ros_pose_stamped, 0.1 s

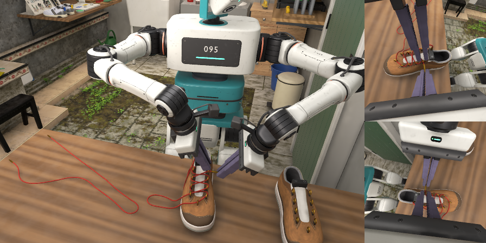R 475 19 135, -23 35 -91, 97 1 -24, 9. L 466 69 99, -21 -47 -86, -97 -1 24, 4. Base. Camera 1118 31 695, -83 -11 -54, -14 99 1
right_pose: {position: {x: 0.4754, y: 0.0195, z: 0.1347}, orientation: {x: -0.704, y: -0.677, z: -0.041, w: 0.211}}
right_gripper: {position: 0.0095}
left_pose: {position: {x: 0.4659, y: 0.0691, z: 0.0989}, orientation: {x: 0.704, y: -0.658, z: 0.087, w: 0.254}}
left_gripper: {position: 0.0037}
base: {forward: 0.0000, left: 0.0000, turn_left: 0.000}

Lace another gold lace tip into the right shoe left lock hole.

right_pose: {position: {x: 0.4756, y: 0.0217, z: 0.1358}, orientation: {x: -0.696, y: -0.659, z: -0.102, w: 0.267}}
right_gripper: {position: 0.0097}
left_pose: {position: {x: 0.4662, y: 0.0741, z: 0.1000}, orientation: {x: 0.705, y: -0.658, z: 0.084, w: 0.251}}
left_gripper: {position: 0.0005}
base: {forward: -0.0001, left: 0.0000, turn_left: 0.000}
